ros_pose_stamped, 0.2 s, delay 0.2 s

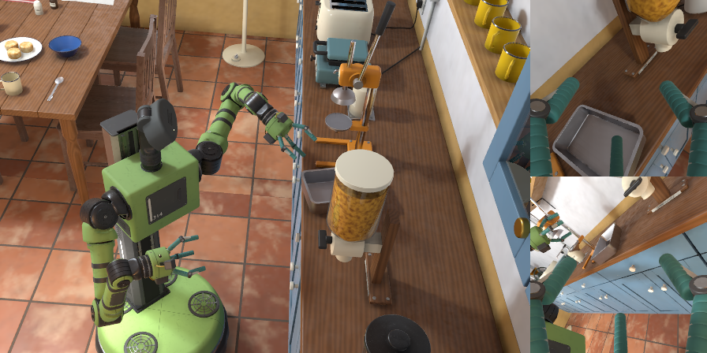R 394 -77 169, 28 96 -10, 93 -29 -23, 92. L 347 395 277, 93 12 -34, 14 -99 6, 90. Camera 1272 -708 1501, -51 52 -69, 67 74 6
right_pose: {position: {x: 0.3941, y: -0.0772, z: 0.1695}, orientation: {x: -0.639, y: -0.374, z: -0.487, w: 0.464}}
right_gripper: {position: 0.0920}
left_pose: {position: {x: 0.3470, y: 0.3954, z: 0.2767}, orientation: {x: -0.814, y: -0.075, z: -0.575, w: 0.018}}
left_gripper: {position: 0.0900}

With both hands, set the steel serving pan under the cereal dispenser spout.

right_pose: {position: {x: 0.4213, y: 0.0295, z: 0.1583}, orientation: {x: -0.714, y: -0.284, z: -0.451, w: 0.454}}
right_gripper: {position: 0.0787}
left_pose: {position: {x: 0.3939, y: 0.4092, z: 0.2374}, orientation: {x: -0.836, y: -0.181, z: -0.515, w: 0.054}}
left_gripper: {position: 0.0753}
